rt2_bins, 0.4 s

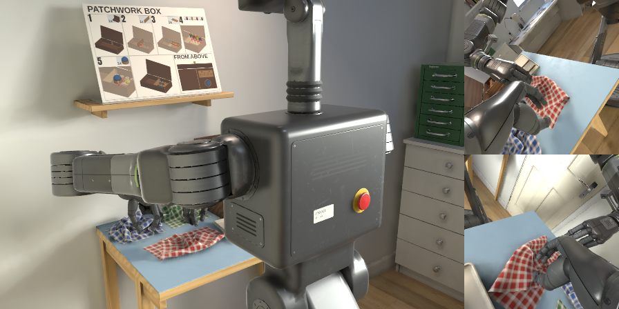R 502 -56 73, -1 3 -100, -33 94 3, 24, tips 15 27 124, 24 66 125, 7 67 125, -10 40 66, -21 39 59. L 526 107 86, -2 -5 -100, 39 92 -5, 24, tips 15 -28 125, 23 -66 125, 6 -67 126, -10 -40 66, -22 -39 60. Base. Camera -540 554 604, 79 -56 -26, -59 -81 -2

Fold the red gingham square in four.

0 148 106 128 127 128 157 192 128 128 128 128 128 128 128 128 128 128 128 128 128 128 128 132 120 117 131 128 109 192 128 128 128 128 128 128 128 128 128 128 128 128 128 128 128 128 128 128
